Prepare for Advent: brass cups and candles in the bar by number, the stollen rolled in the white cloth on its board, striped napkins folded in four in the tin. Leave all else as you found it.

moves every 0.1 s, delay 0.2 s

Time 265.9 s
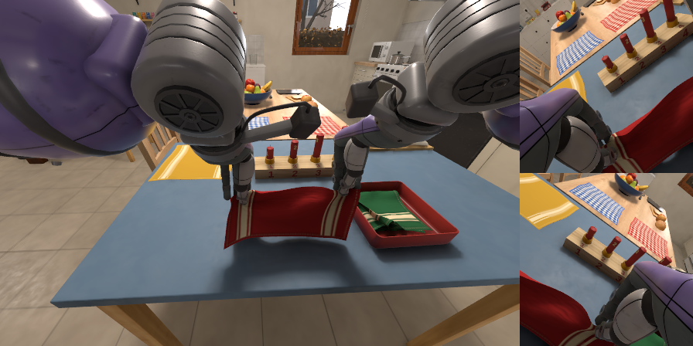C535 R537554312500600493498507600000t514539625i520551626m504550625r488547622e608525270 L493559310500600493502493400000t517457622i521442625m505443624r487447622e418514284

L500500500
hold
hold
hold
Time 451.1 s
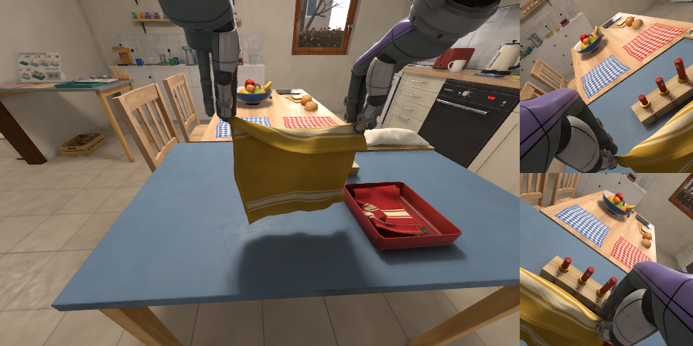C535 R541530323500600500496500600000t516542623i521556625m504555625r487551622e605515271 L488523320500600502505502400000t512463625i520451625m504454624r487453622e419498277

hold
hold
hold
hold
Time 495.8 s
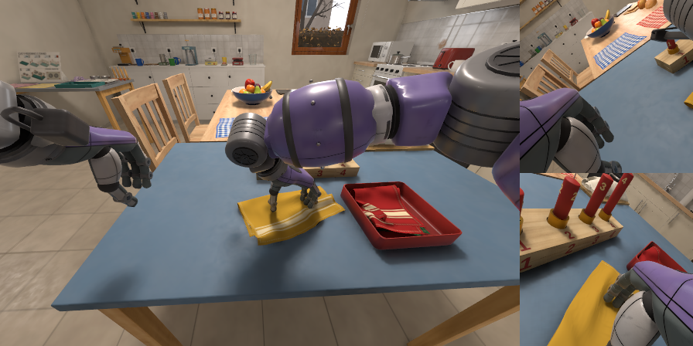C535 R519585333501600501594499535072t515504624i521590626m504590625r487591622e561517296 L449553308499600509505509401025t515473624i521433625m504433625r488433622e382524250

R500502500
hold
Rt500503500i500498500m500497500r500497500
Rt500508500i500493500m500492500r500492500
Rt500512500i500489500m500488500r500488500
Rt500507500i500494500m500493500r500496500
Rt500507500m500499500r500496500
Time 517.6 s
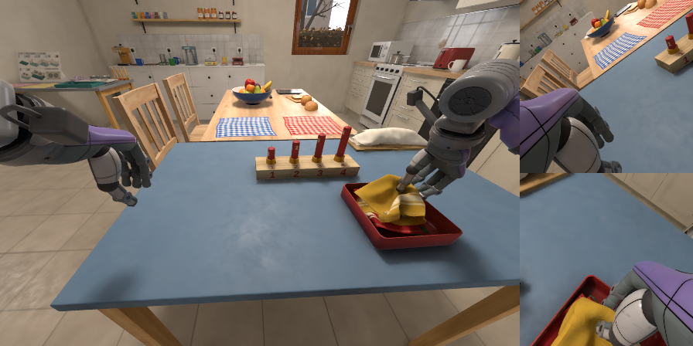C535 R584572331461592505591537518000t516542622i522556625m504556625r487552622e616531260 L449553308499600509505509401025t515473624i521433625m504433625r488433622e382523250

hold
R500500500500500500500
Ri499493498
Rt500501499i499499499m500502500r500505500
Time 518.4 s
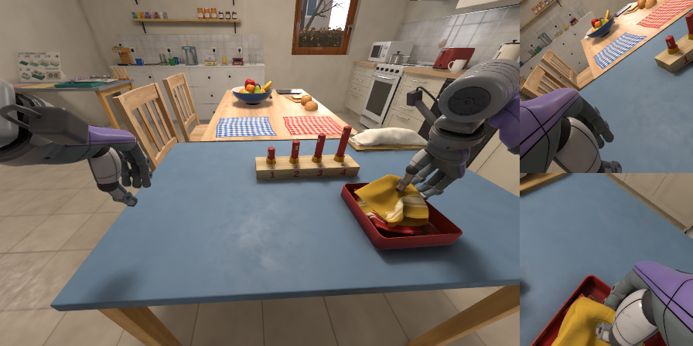C535 R584572331461592504591537518018t515532624i521565625m504566625r487563622e616531260 L449553308499600509505509401025t515473624i521433625m504433625r488433622e382523250

Rt500495500
Ri500501500
hold
hold
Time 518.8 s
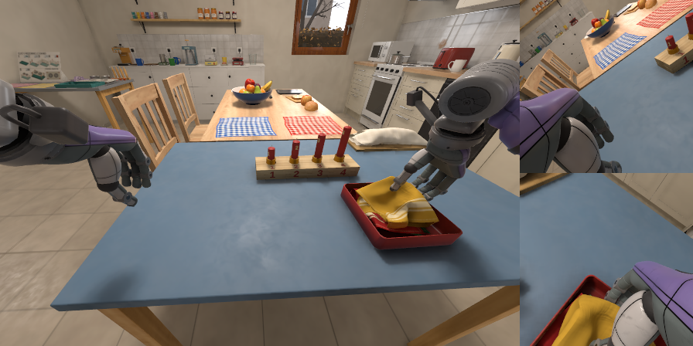C535 R584572331461592504591537518040t515519624i521574626m504575625r487575622e616531260 L449553308499600509505509401025t515473624i521433625m504433625r488433622e382523250

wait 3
R501500500
R502499500
R503498500
R504496500
R506493500
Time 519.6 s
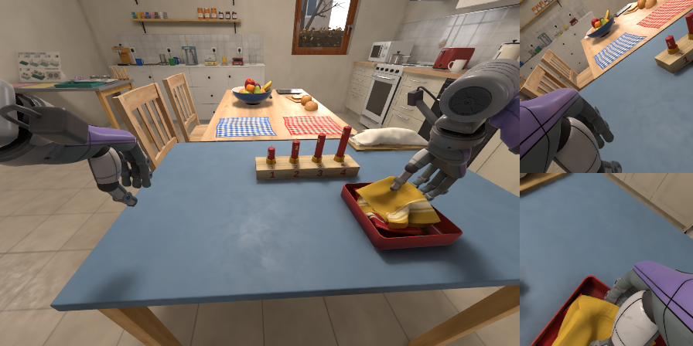C535 R585571331461592504591537518040t515519624i521574626m504575625r487575622e616530260 L449553308499600509505509401025t515473624i521433625m504433625r488433622e382523250

R508490501
R509486501500498497500
R508483500501497494500
R505479500502494491500
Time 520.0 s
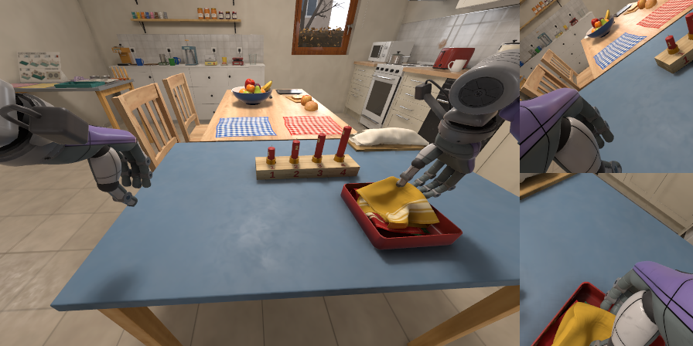C535 R588568331462593504591536519040t515519624i521574626m504575625r487575622e617530259 L449553308499600509505509401025t515473624i521433625m504433625r488433622e382524250

R503476500502492489500e497490502
R501475499502490488500e497489502
R499476498502488488500e498489500
R498480497501487489500
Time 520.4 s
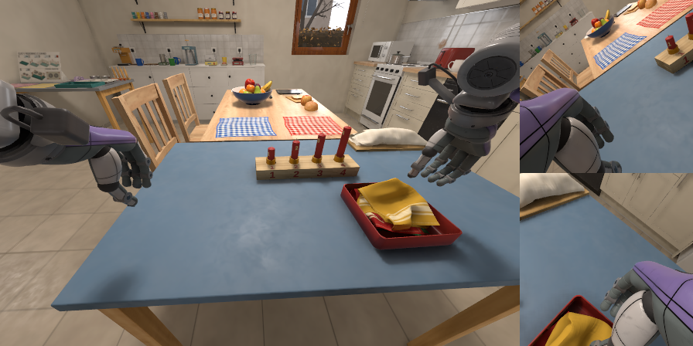C535 R590558331476597503593522529040t515519624i521574626m504575625r487575622e616526260 L449553308499600509505509401025t515473624i521433625m504433625r488433622e382523250

R497484497501489492500
R498491497500493495500
hold
hold
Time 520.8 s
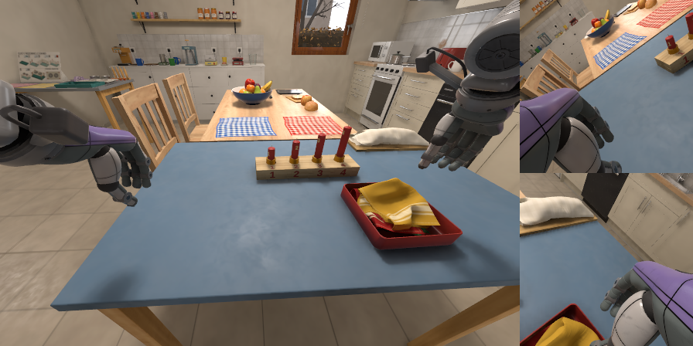C535 R589552330487599502590511543040t515519624i521574626m504575625r487575622e615524260 L449553308499600509505509401025t515473624i521433625m504433625r488433622e382524250

hold
R498503502500502500500t500505500i500495500m500495500r500495500
R496506504500504499500
R494509507500507498500t500502500i500498500m501500500
R493511508499508497500t501506499i500496499m500499500
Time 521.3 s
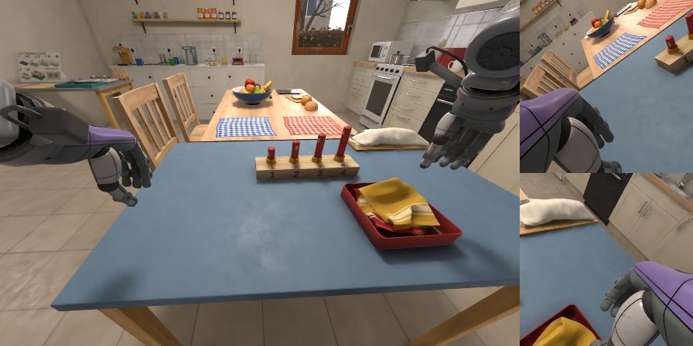C535 R589552330488599502590510542035t515522624i521572626m504572625r487573622e615524261 L449553308499600509505509401025t515473624i521433625m504433625r488433622e382524250

R491515510499511496500t500501500i500499500m500499500
R489517512499513495500
R488518513499513495500i500501500
R489518512498513495500m500499500e481497523
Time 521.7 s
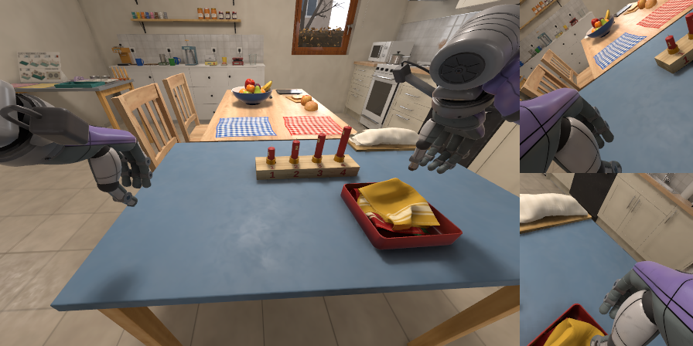C535 R586557334493600502595506530029t515526624i521568625m504570625r487570622e610524268 L449553308499600509505509401025t515473624i521433625m504433625r488433622e382524250

R491520509498511496500e484495518
R493521507499508497500e487494512 Le500499499
R497524504e494497505
R499523502e498499501
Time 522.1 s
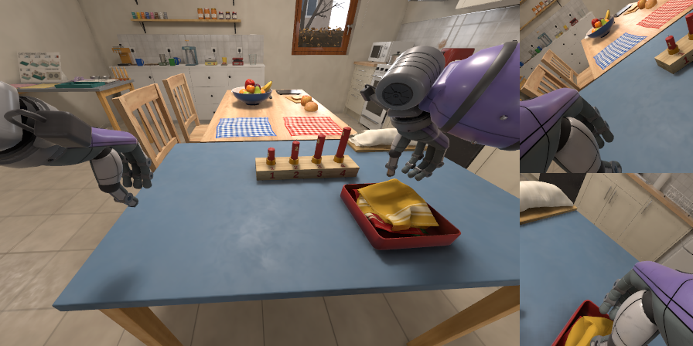C535 R582566338499600500599501513029t515525624i521569625m504569625r487570622e603523276 L449553308499600509505509401025t515473624i521433625m504433625r488433622e382524250

R500520501e500501500
R500518500
R500514500
R500511500
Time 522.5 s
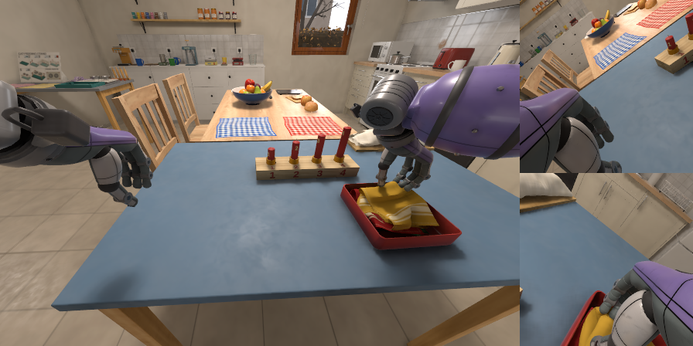C535 R582575339500600500599500511029t515525624i521569625m504569625r487570622e602523277 L449553308499600509505509401025t515473624i521433625m504433625r488433622e382523250

R500509500
R500508500
R500507500
R500507500
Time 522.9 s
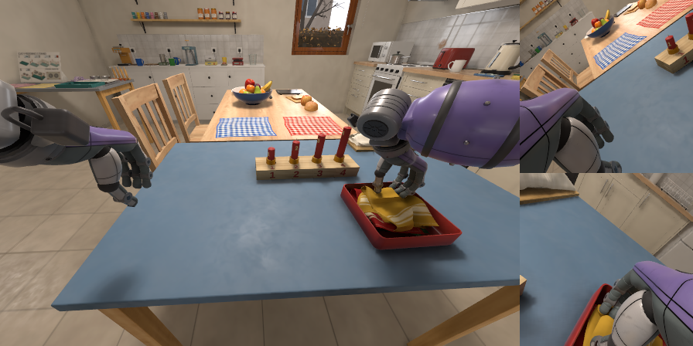C535 R582579339500600500599500512029t515525624i521569625m504569625r487570622e602525277 L449553308499600509505509401025t515473624i521433625m504433625r488433622e382523250

hold
hold
Ri500501501
hold
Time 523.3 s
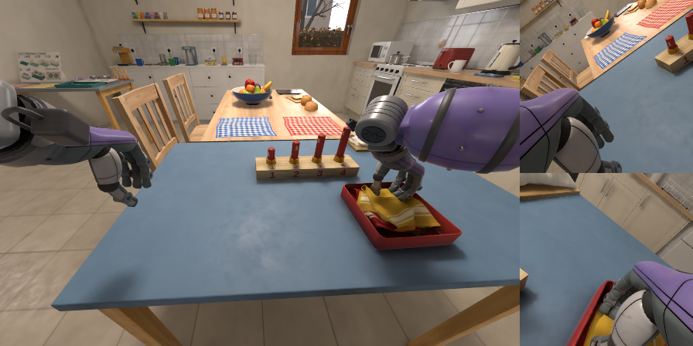C535 R582581339500600500599500512029t515525624i521569625m504569625r487570622e602525277 L449553308499600509505509401025t515473624i521433625m504433625r488433622e382523250

hold
R500502500t500499500
R500504500
R500504500i501501500
R500504500
hold
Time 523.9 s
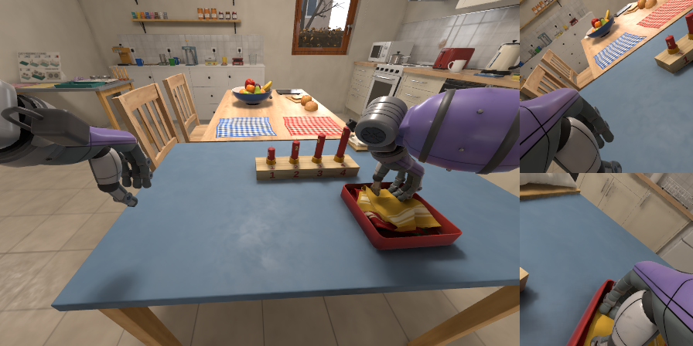C535 R582582339500600500599500512029t515524624i521569626m504569625r487570622e602526277 L449553308499600509505509401025t515473624i521433625m504433625r488433622e382523250

hold
Ri500502499
hold
hold
Rt501499500i499502500
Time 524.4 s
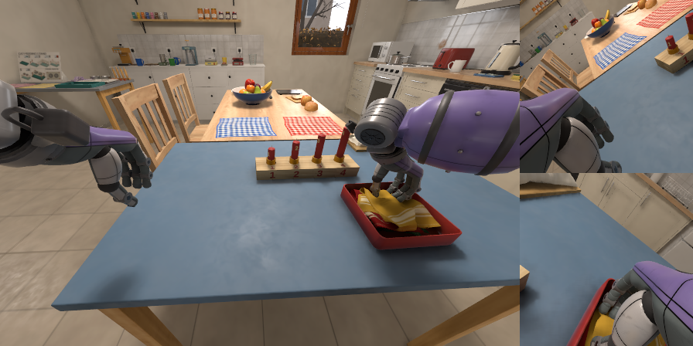C535 R582582339500600500599500512029t515525624i522569625m504569625r487570622e602526277 L449553308499600509505509401025t515473624i521433625m504433625r488433622e382523250

Ri499501501
R501500500
R501498499t501503500m500499500r500495500
R500493499t501509498i500497499m500497499
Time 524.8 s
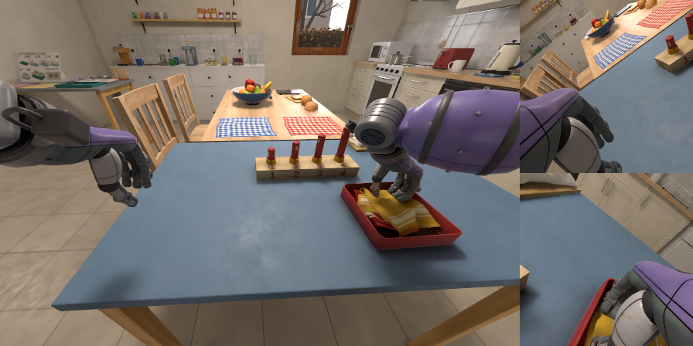C535 R582582339500600500599500512030t515525624i521570625m504569625r487570622e602526277 L449553308499600509505509401025t515473624i521433625m504433625r488433622e382523250

R499489499t501512498i500495499m500496499
R498485499t500508498i500496499r500498500
R496483498t500501500i500499500m500499500r500498500
R492481498t499497501r500497500
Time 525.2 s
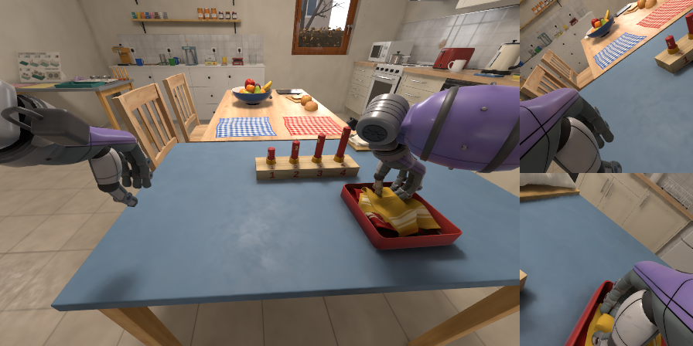C535 R581579339500600500599500512017t516534622i521566624m504566624r487565622e602524277 L449553308499600509505509401025t515473624i521433625m504433625r488433622e382523250

R488482497t499496502i500501501
R486486497t500497501
R486488497t500492501i500503501m500504501r500507500
R488490497
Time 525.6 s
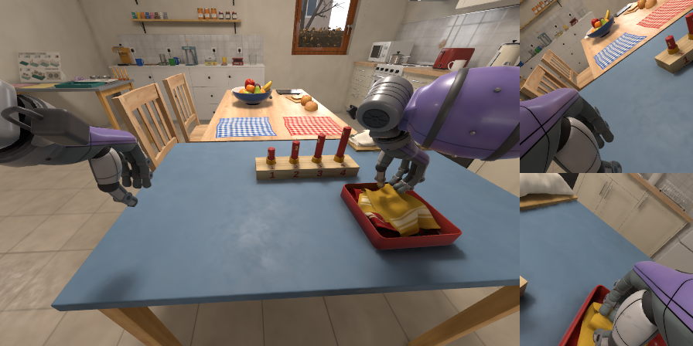C535 R578572338500600500599500512020t515531624i521567625m504566624r487563622e601522278 L449553308499600509505509401025t515473624i521433625m504433625r488433622e382523250

R490491498
R492493499e496492501
R494495499e496492501
R497497499e497492500
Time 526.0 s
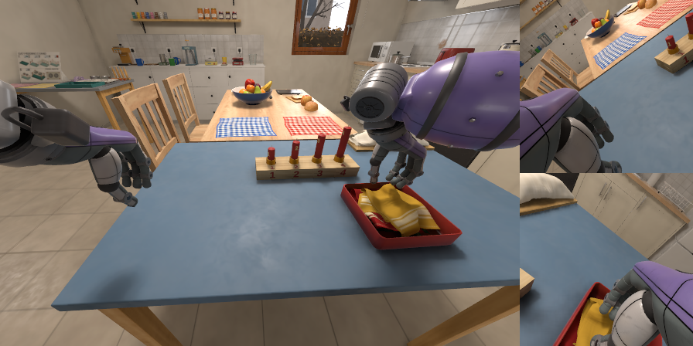C535 R573568337500600500599500512029t515525624i521569626m504569625r487570622e599519279 L449553308499600509505509401025t515473624i521433625m504433625r488433622e382523250

Re500497499
hold
hold
hold
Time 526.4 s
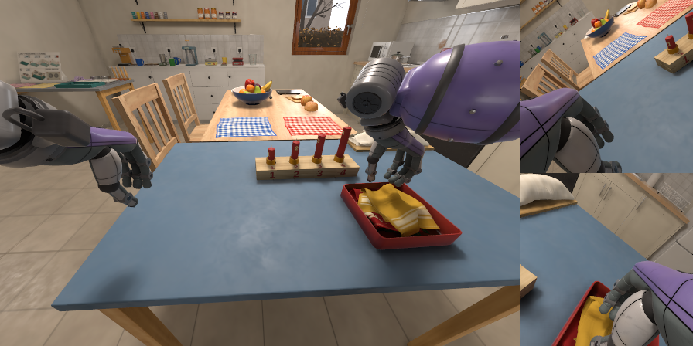C535 R572567337500600500599500512030t515524624i521569626m504569625r487570622e598517279 L449553308499600509505509401025t515473624i521433625m504433625r488433622e382523250

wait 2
Rt500495501i500506501m500495497r500499499
Rt499485502i498516502m501483485r501486491
Rt500472501i496528500m502475467r502472472
Rt500471498i495526497m502481457r502474457
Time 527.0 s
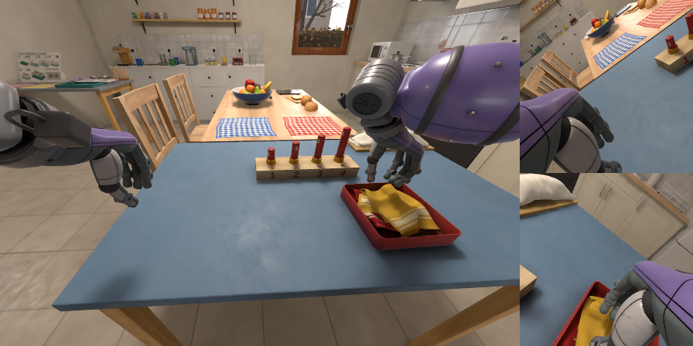C535 R572567337500600500599500512033t515522625i521573626m504566623r487569621e598518279 L449553308499600509505509401025t515473624i521433625m504433625r488433622e382523250

Rt501479497m501493467r502486457
Rt500489497i498510497m501498485r501499477
Ri500504499m500500495r501499491
Ri500503500m500500498r500500496
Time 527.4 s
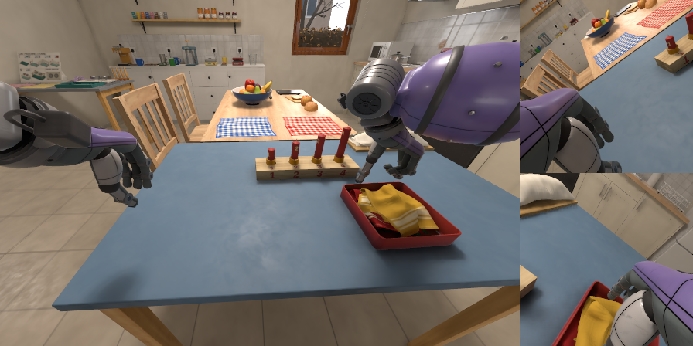C535 R572567337500600500599500512067t515490624i515601624m506544578r490539573e598518279 L449553308499600509505509401025t515473624i521433625m504433625r488433622e382523250

Rm500501498r500500496
Rt500507502i500493502
R499500500500498500500t500513502i499486502
R499500499500496500500t500516501i499484501
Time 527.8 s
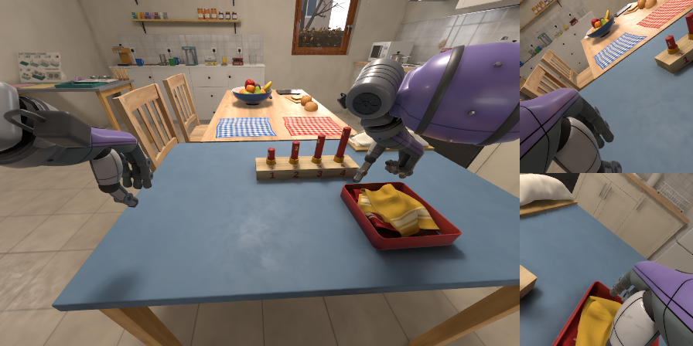C535 R572567337500600500599500512072t515488623i515605624m506544575r490540566e598518279 L449553308499600509505509401025t515473624i521433625m504433625r488433622e382523250

R498499498500493500500i500488500
R497499498500490500500t500509500i500490500
R496499497500487500500t500511500i500488500
R496500497500485500500t500513500i500489500
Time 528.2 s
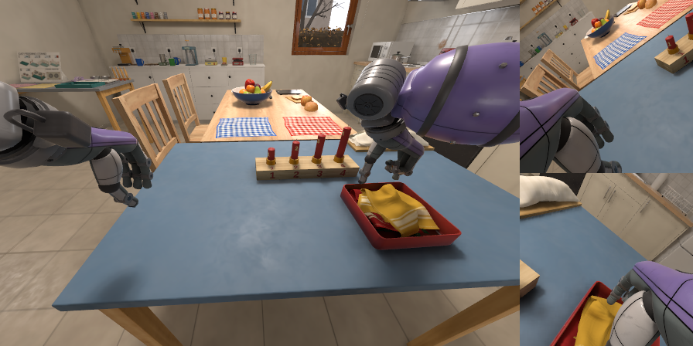C535 R571567336500600500598500519046t515505624i515587625m506544574r490540566e599518278 L449553308499600509505509401025t515473624i521433625m504433625r488433622e382523250

R496500496500485500500i500494500
R496500496500484500500t500508500i500495500
R495499496500484500500t500501499i500494499m500500499
R496500497500484500500t500499500i500498500m500499500
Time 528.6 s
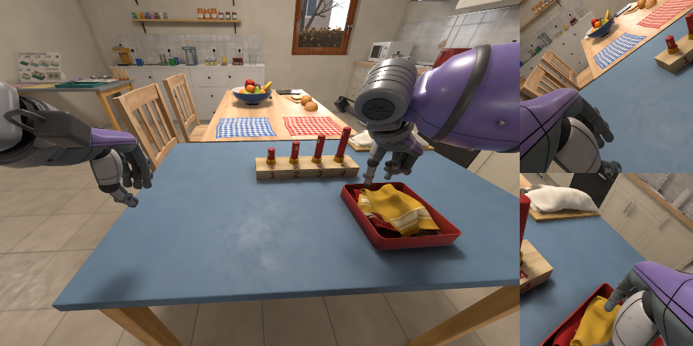C535 R570567335500600500592500538027t515517625i515576626m506544574r490540566e603518274 L449553308499600509505509401025t515473624i521433625m504433625r488433622e382523250

R496500497500485501500t500499500i500499500m500499500
R496501496500485501500t501506500i501495500m500500499r500500499
R496501496500485500500t500502500i500499500m500501500r499500500
R496501496500484500500t500503500i500498500r500500501
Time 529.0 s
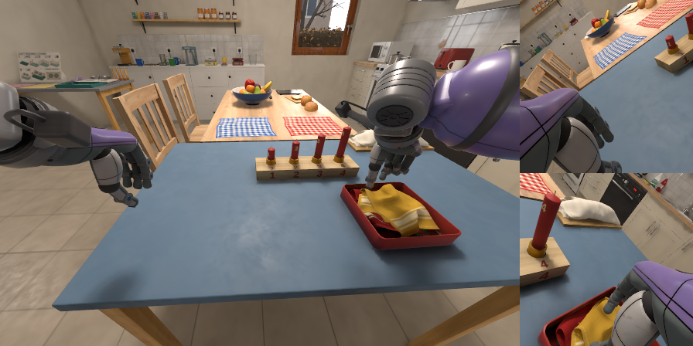C535 R568567333500600500581500558025t515518624i515573625m506543574r490540566e607519270 L449553308499600509505509401025t515473624i521433625m504433625r488433622e382523250

R496501497500484500500t499500500i500502500m500500501r500500501
R496501497500484500500
R496502496500484500500
R496503496500484501500
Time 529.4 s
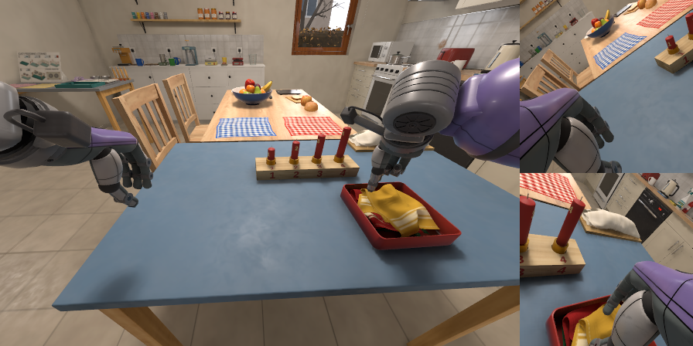C535 R566567332500600500566500575021t515522624i515571625m506544574r490540566e610521266 L449553308499600509505509401025t515473624i521433625m504433625r488433622e382523250

R496503496500485501500
R496504496500485500500
R495504496500484500500
R495504496500484500500
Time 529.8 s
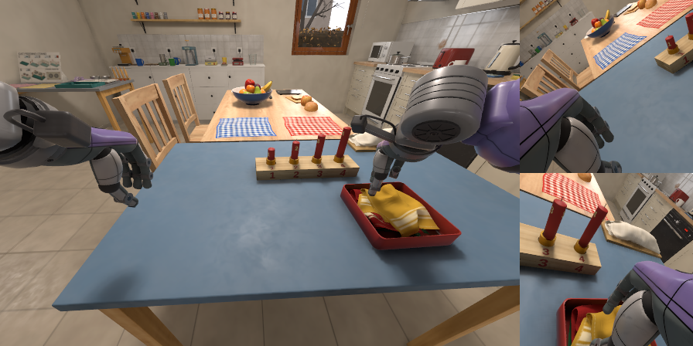C535 R565568330500600500548500588021t514522624i516572625m506543574r490540566e614523262 L449553308499600509505509401025t515473624i521433625m504433625r488433622e382523250

R496505495500484500500
R496505495500485500500
R497505496500486500500
R497505497500486500500
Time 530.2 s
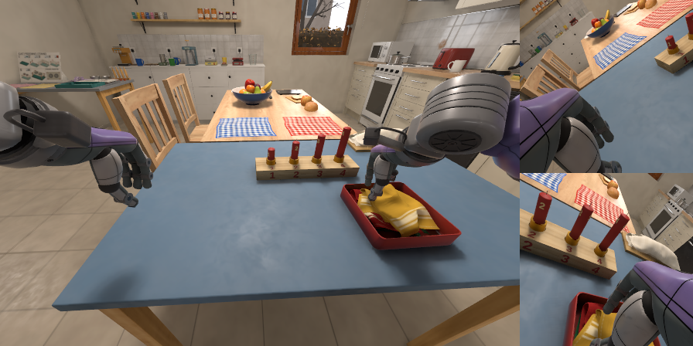C535 R563570328500600500527500596021t514522624i516572625m506543574r490540566e617526258 L449553308499600509505509401025t515473624i521433625m504433625r488433622e382523250

R497505497500488501500
R498504497500490501500
R499503498500493500500
R499502499500495500500
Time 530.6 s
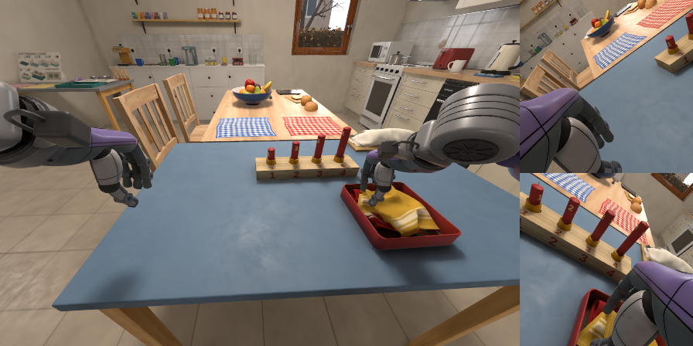C535 R561572327500600500509500600021t514522624i516572625m506543574r490540566e619528254 L449553308499600509505509401025t515473624i521433625m504433625r488433622e382523250

hold
hold
R500505499501500500500
R500510499503501500500
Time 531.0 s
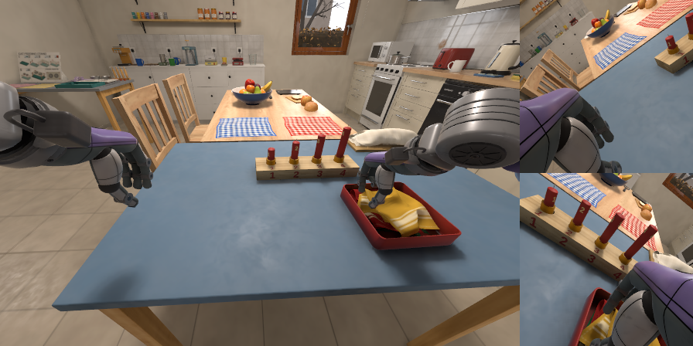C535 R561573327500600500503500600021t514522624i516572625m506543574r490540566e619528253 L449553308499600509505509401025t515473624i521433625m504433625r488433622e382523250

R500512498506502500500
R500511498508503500500
R500509498508503499500
R500509498506503499500
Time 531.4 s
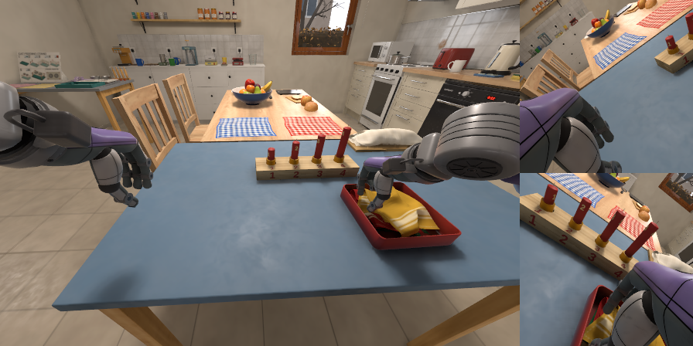C535 R561576326500600506504494600021t514522624i516572625m506543574r490540566e620531252 L449553308499600509505509401025t515473624i521433625m504433625r488433622e382523250

R499507499504502500500
R499506499
R500504500
R500503500
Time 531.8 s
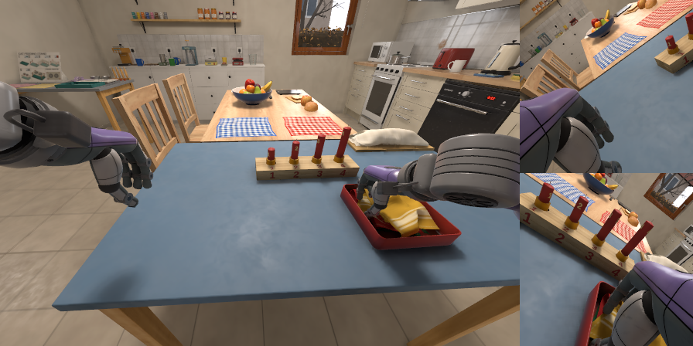C535 R561580326501599514508486599021t514522624i516572625m506543574r490540566e621532251 L449553308499600509505509401025t515473624i521433625m504433625r488433622e382523250

hold
hold
hold
hold
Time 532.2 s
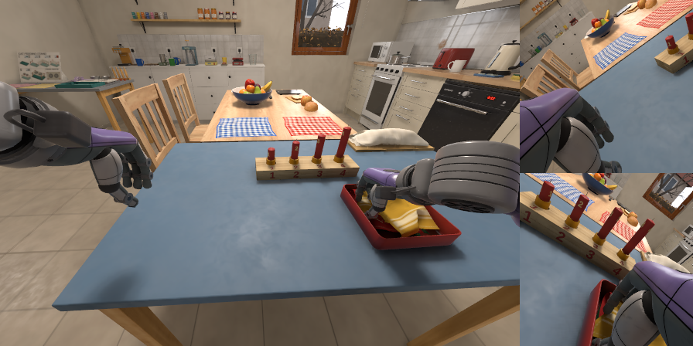C535 R561581326501599514508486599021t514522624i516572625m506543574r490540566e621533251 L449553308499600509505509401025t515473624i521433625m504433625r488433622e382523250

hold
Rt500505500i499495500
hold
Rt501505500i500495500
Rt500504500i500495500
Rt500504500i500495500
Rt500504500i500495500
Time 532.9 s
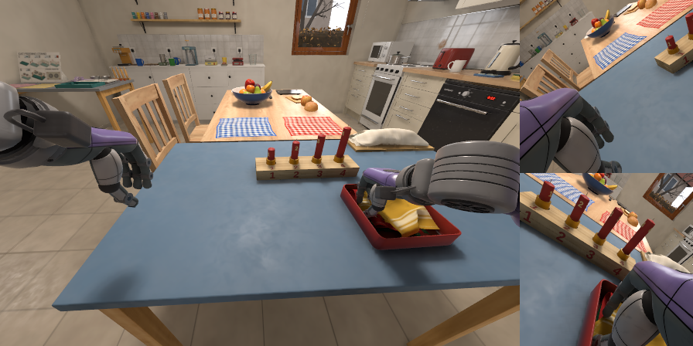C535 R561581326501599514508486599012t515527624i515566626m506543574r490540566e621533251 L449553308499600509505509401025t515473624i521433625m504433625r488433622e382523250

Rt500504500i501494500
Rt500504500i501494500
Rt500504500i501494500
Rt500504500i500494500
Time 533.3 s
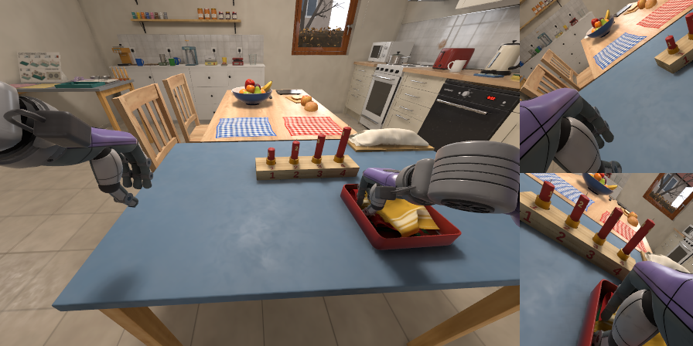C535 R561581326501599514508486599004t515532624i516559626m506543574r490540566e621533251 L449553308499600509505509401025t515473624i521433625m504433625r488433622e382523250

Rt500504500i501494500
Rt500505500i501494499
Rt500505500i501493498
Rt500505500
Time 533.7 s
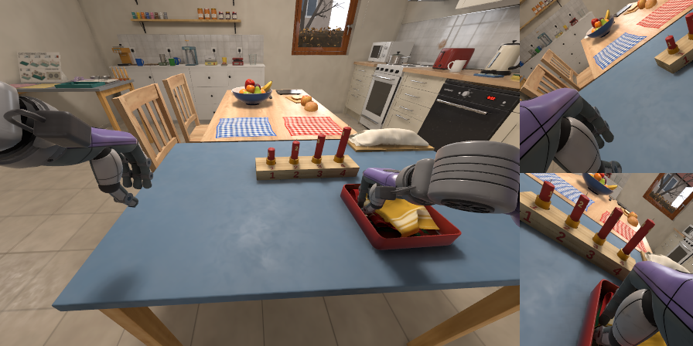C535 R561581326501599514508486599000t515537625i517552626m506543574r490540566e621533251 L449553308499600509505509401025t515473624i521433625m504433625r488433622e382523250

Rt500506500
Rt500507499
Rt500508499
hold
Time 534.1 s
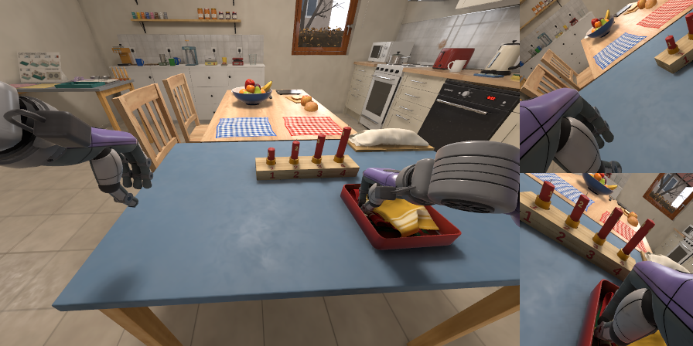C535 R561581326501599514508486599000t515540625i517551625m506543574r490540566e621533251 L449553308499600509505509401025t515473624i521433625m504433625r488433622e382523250

Rt500507499
Rt501506498i501496499r500500499
Rt501512496i502489496m500500498r500500498
Rt502518494i503483494m500500497r500500497
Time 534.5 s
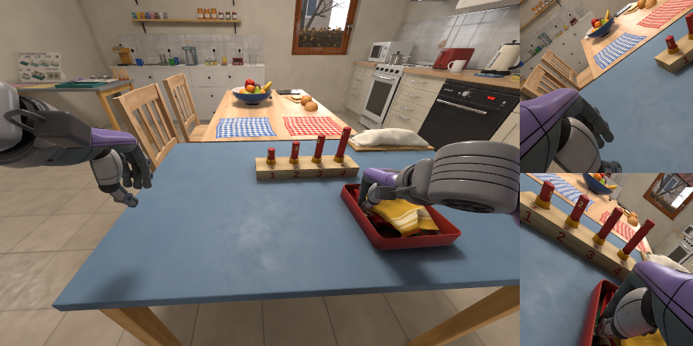C535 R561581326501599514508486599000t515542626i517553626m506543574r490540566e621533251 L449553308499600509505509401025t515473624i521433625m504433625r488433622e382523250

Rt502519494i503482493m500500497r500500497
R500500499m500500497r500500497
Rm500500497r500500497
Rt503519493m500500497r500500497
Rm500500497r500500497
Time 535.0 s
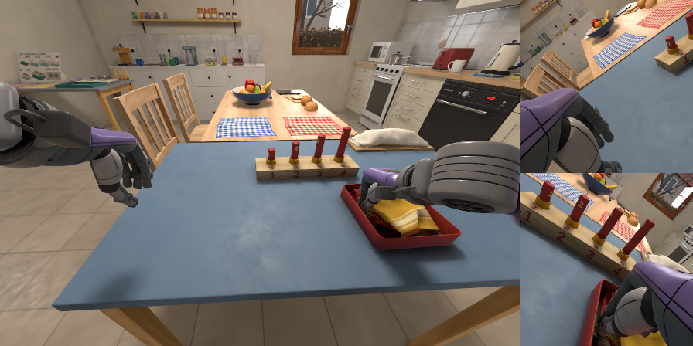C535 R561581326501599514508486599000t513543626i517551626m506544570r490540562e621533251 L449553308499600509505509401025t515473624i521433625m504433625r488433622e382523250

R500501500m500500497r500501497
R500501499m500500497r500501497
Rm500500497
Rr500501498
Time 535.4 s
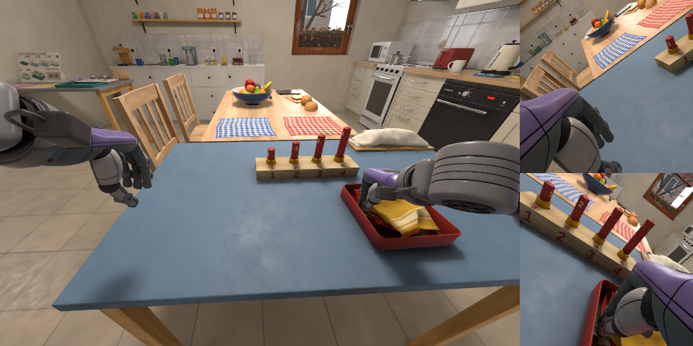C535 R561581326501599514508486599000t513543625i517552626m506544566r490541558e621533251 L449553308499600509505509401025t515473624i521433625m504433625r488433622e382523250

Rm500501498
Rr500502499
hold
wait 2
R501497499
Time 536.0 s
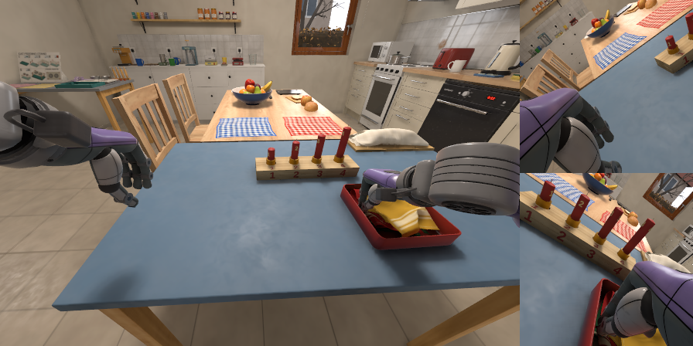C535 R561581326501599514508486599000t513543625i517552626m506545563r490543556e621533250 L449553308499600509505509401025t515473624i521433625m504433625r488433622e382523250

R501495499
R502493498
R502493496
R502494494
R502496493
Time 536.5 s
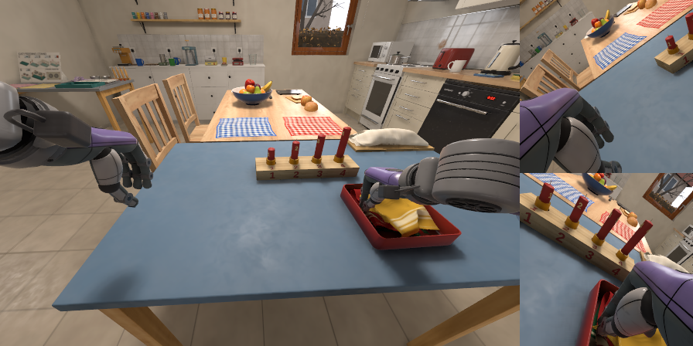C535 R561579325501599514508486599000t513543625i517552626m506545563r490543556e621532249 L449553308499600509505509401025t515473624i521433625m504433625r488433622e382523250

R502498495
Rt502501499i500499500m500500501r500499501
Rt502500499m500499505r500498505
Rt502503498i501496499m500499507r500498507
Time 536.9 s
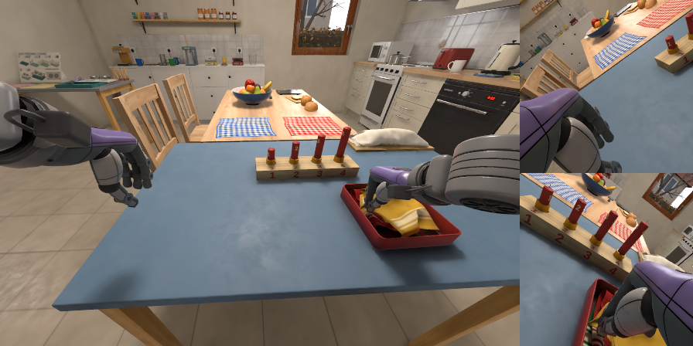C535 R562577323501599514508486599000t513543625i517552626m506545563r490543556e622533247 L449553308499600509505509401025t515473624i521433625m504433625r488433622e382523250

Rt502505498m500499506r500498506
Rt501506498i500494498
Ri500495498
Rm500500499r500500499
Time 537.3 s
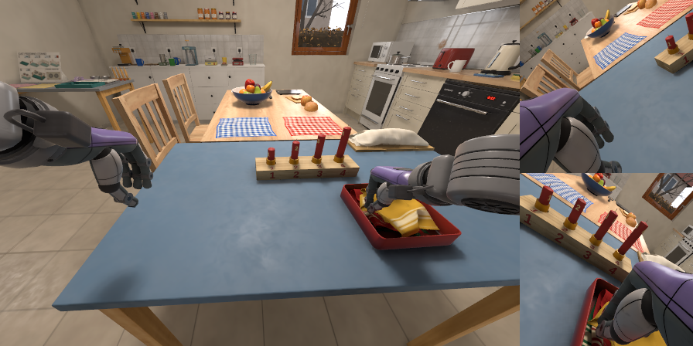C535 R562577323501599514508486599000t514541625i517552626m506543570r490541563e622533247 L449553308499600509505509401025t515473624i521433625m504433625r488433622e382523250

Rr500501499
R500499501t501505498i501496499
R500498503502500500500t501498499i500502500m500500501r500500501
R501496506504500500500t501488500i499512501m500500503r500499503
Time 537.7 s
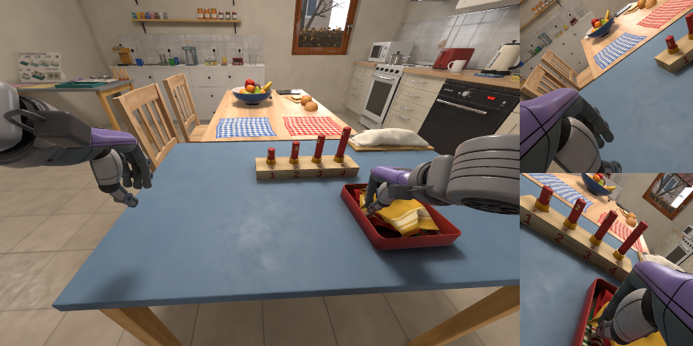C535 R562577323501599514508486599000t514541625i517552626m506543570r490541562e622533247 L449553308499600509505509401025t515473624i521433625m504433625r488433622e382523250

R502495508506500499500t501484500i498518501m500500504r500499504
R502495510506500499500i499515500
R501496511506500499500i499507499
R502497510506500500500
